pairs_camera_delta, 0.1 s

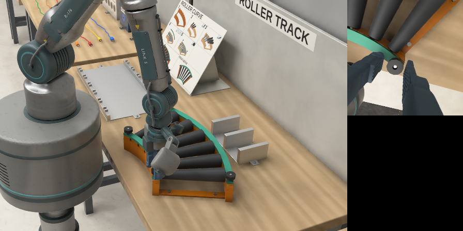R -44 170 1438, -3 85 53, 42 49 -76, 41. Base. Camera 1838, 3 -85 -52

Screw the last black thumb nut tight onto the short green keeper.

position x=+7 y=-3 z=+5 rotation rx=+0.6 ry=-25.6 rz=-15.9 | base forward=+0 left=+0 turn_left=+0.0
